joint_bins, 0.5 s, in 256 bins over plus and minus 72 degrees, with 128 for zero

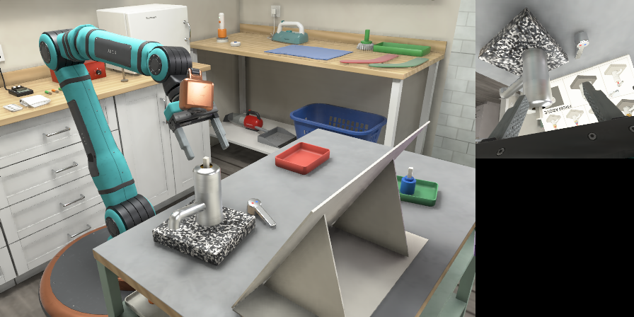R joints 16 -30 122 -10 47 16, 475 -149 173, 59 -30 -75, 46 89 1, 82. Camera 933 -883 551, -42 80 -43, 89 45 -3

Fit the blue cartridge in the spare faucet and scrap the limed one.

141 128 130 143 119 106 190
